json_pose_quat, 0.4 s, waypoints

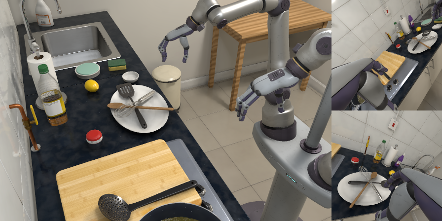R 422 -432 1141, 11 10 -99, 83 -56 3, 69, tips 17 9 137, 26 94 138, 5 94 138, -16 94 134. L 387 72 1219, 0 0 -100, -93 37 0, 106, tips 17 12 136, 28 -115 137, 5 -116 138, -18 -116 134. Camera 943 616 1810, -32 -71 -63, -91 42 -1
{"right": {"position": [0.422, -0.432, 1.141], "rotation": [0.020, -0.880, -0.468, -0.072], "gripper": 0.069, "thumb": [0.017, 0.009, 0.137], "index": [0.026, 0.094, 0.138], "middle": [0.005, 0.094, 0.138], "ring": [-0.016, 0.094, 0.134]}, "left": {"position": [0.387, 0.072, 1.219], "rotation": [0.001, 0.563, -0.826, 0.003], "gripper": 0.106, "thumb": [0.017, 0.012, 0.136], "index": [0.028, -0.115, 0.137], "middle": [0.005, -0.116, 0.138], "ring": [-0.018, -0.116, 0.134]}}

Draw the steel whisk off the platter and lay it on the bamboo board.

{"right": {"position": [0.479, -0.451, 1.071], "rotation": [0.033, -0.920, -0.362, -0.145], "gripper": 0.048, "thumb": [0.017, 0.017, 0.137], "index": [0.026, 0.083, 0.138], "middle": [0.005, 0.082, 0.138], "ring": [-0.015, 0.082, 0.134]}, "left": {"position": [0.382, 0.116, 1.219], "rotation": [0.000, 0.563, -0.826, 0.001]}}
